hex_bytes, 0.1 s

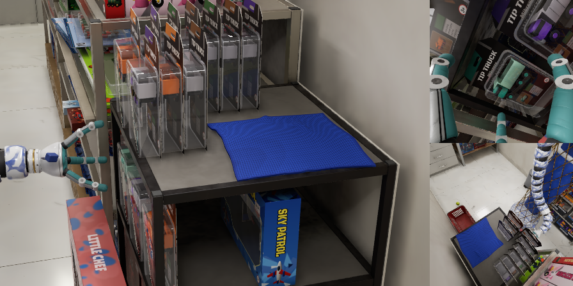R -272 735 1524, 99 0 15, 0 100 0, 142, tips 0 -89 143, 77 44 143, -77 45 143. Camera 1472, 0 41 91, 100 -1 0

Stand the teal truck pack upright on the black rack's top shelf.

801872801800800800000800800800800800800800800800
